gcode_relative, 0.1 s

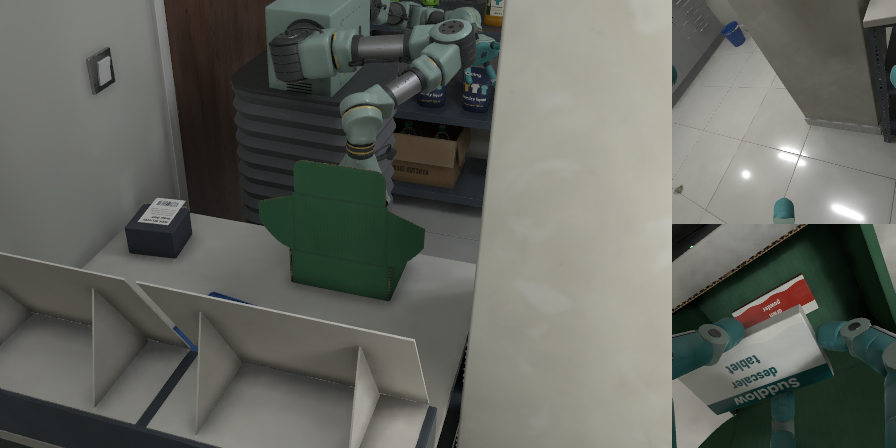R 276 -406 159, -3 4 -100, 54 -84 -5, 57, tips 0 -38 146, 29 16 146, -34 18 146. L 434 222 258, 58 -73 -35, -77 -63 4, 142, tips 0 82 147, 71 -41 147, -71 -41 147. Base. Camera 775 -1771 1051, -32 78 -54, 93 37 -1

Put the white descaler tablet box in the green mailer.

T1 G91 G1 X0.2 Y-0.6 Z-19.2 A-0.3 B-0.1 C0.0 S42.1
T1 M100 (thumb) -1.0 0.6 -0.6
T1 M100 (middle) -0.2 1.7 0.0
T2 G91 G1 X0.0 Y0.3 Z-0.1
